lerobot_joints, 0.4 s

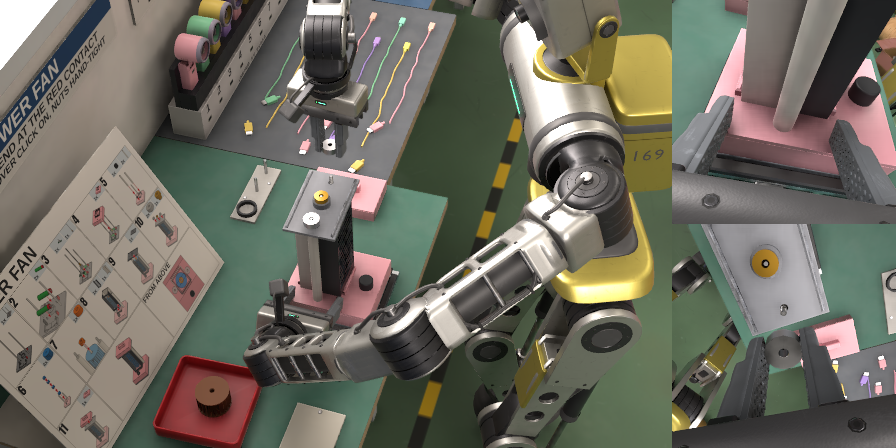R joints 105 23 -88 104 -75 95 19, 382 -40 307, 0 0 -100, 89 -46 0, 24. L joints 73 29 -119 61 -8 66 -124, 426 63 60, -35 -85 -41, -92 38 0, 73. Torso joints 462. Base. Camera 413 1163 1459, -2 -67 -74, -100 7 -4
{"right_j1.pos": 104.5, "right_j2.pos": 23.2, "right_j3.pos": -87.6, "right_j4.pos": 103.9, "right_j5.pos": -75.0, "right_j6.pos": 94.6, "right_j7.pos": 19.0, "right_grip.pos": 22, "left_j1.pos": 72.8, "left_j2.pos": 28.7, "left_j3.pos": -118.7, "left_j4.pos": 61.0, "left_j5.pos": -7.8, "left_j6.pos": 65.8, "left_j7.pos": -124.4, "left_grip.pos": 66, "t1.pos": 462.0, "forward.pos": 0.0, "left.pos": 0.0, "turn_left.pos": 0.0}

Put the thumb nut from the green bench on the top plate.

{"right_j1.pos": 102.2, "right_j2.pos": 22.6, "right_j3.pos": -87.9, "right_j4.pos": 104.0, "right_j5.pos": -77.4, "right_j6.pos": 93.9, "right_j7.pos": 9.1, "right_grip.pos": 0, "left_j1.pos": 72.6, "left_j2.pos": 28.6, "left_j3.pos": -119.1, "left_j4.pos": 60.9, "left_j5.pos": -8.3, "left_j6.pos": 65.0, "left_j7.pos": -124.5, "left_grip.pos": 66, "t1.pos": 461.6, "forward.pos": 0.0, "left.pos": 0.0, "turn_left.pos": 0.0}
